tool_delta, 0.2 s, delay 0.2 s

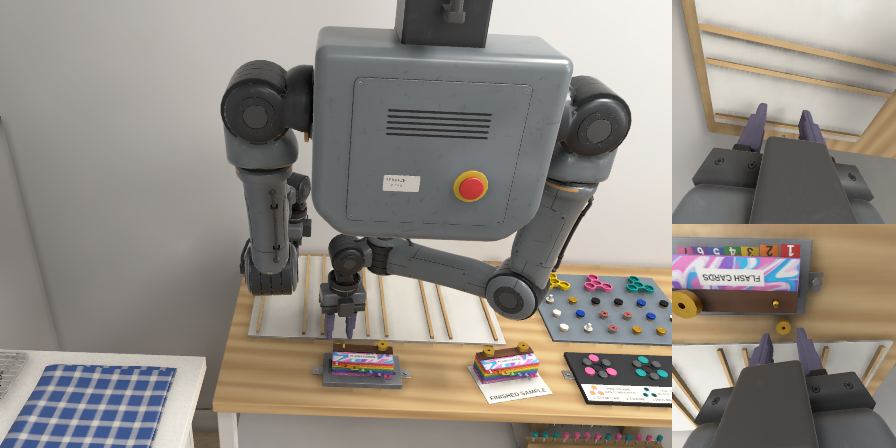R 47 876 1016, -3 100 -1, -98 -3 -19, 36. L -73 843 1250, 0 100 0, 0 0 -100, 47. Base. Camera 1692, 2 51 86, 100 -5 0

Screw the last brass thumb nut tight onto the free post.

R501499528503499509500
